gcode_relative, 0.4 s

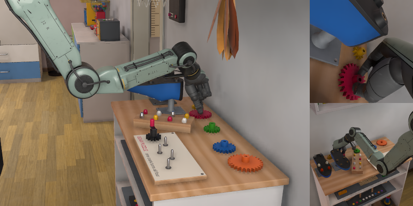R 713 -59 30, 23 -21 -95, 69 73 1, 5, tips 20 39 147, 21 75 149, 8 52 85, -13 48 75. Base. Camera -154 -1148 508, 50 81 -32, 85 -52 1

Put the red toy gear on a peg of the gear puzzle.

G91 G1 X-1.1 Y-1.7 Z18.9 A0.0 B0.0 C0.0 S0.0
M100 (thumb) -0.1 1.1 0.1
M100 (index) -0.6 -1.4 0.0
M100 (middle) 0.1 -0.3 -5.2
M100 (ring) 0.0 1.0 -3.1
